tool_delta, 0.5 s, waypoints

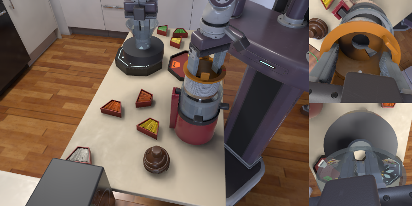R -39 373 656, 1 100 0, -100 1 9, 18. L 142 394 501, -1 100 -1, 91 1 42, 73. Base. Camera 678, 0 72 69, 100 0 0

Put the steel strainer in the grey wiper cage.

R501501500500500500504 L503510526499500500504 B500500500
